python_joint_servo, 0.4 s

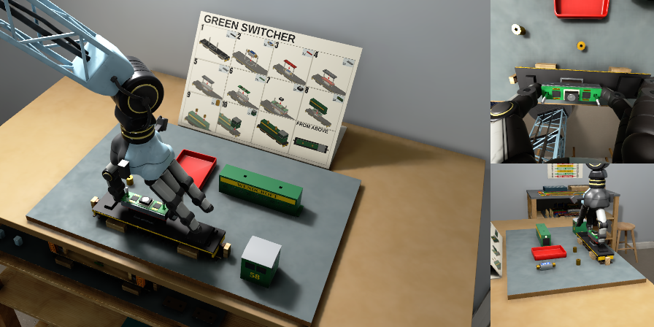R joints 33 34 -18 106 14 42 55, 497 -470 89, 0 0 -100, -40 -92 1, 100, tips 0 -65 176, 30 121 160, 0 59 178, -30 124 157. Torso joints 506. Camera -246 -617 857, 75 -5 -66, -2 -100 5
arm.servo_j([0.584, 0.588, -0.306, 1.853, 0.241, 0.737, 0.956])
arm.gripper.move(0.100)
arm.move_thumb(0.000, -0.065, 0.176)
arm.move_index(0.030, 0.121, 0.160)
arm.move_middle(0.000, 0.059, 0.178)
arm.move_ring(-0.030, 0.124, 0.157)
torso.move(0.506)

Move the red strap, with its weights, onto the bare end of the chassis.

arm.servo_j([0.587, 0.598, -0.302, 1.857, 0.247, 0.719, 0.952])
arm.gripper.move(0.084)
arm.move_thumb(0.000, -0.060, 0.177)
arm.move_index(0.030, 0.120, 0.161)
arm.move_middle(0.000, 0.044, 0.178)
arm.move_ring(-0.030, 0.118, 0.162)
